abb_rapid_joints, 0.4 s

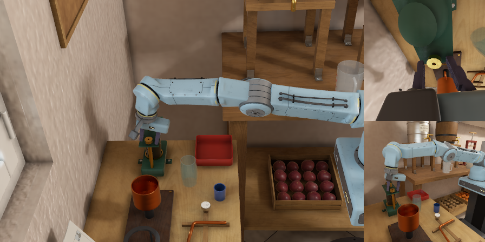R joints -2 76 -29 22 4 86 60, 828 -40 172, 21 -1 -98, -97 7 -21, 40. Torso joints 583. Camera 544 1181 1224, 10 -78 -62, -100 -7 -6
MoveAbsJ [-1.8,76.3,-29.1,22.0,4.5,85.8,60.3], vmax, fine, tool0;
g_MoveTo 40.3;
Set_torso [582.7];

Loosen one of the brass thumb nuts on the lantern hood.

MoveAbsJ [-0.6,75.9,-32.4,24.3,11.4,87.1,105.3], vmax, fine, tool0;
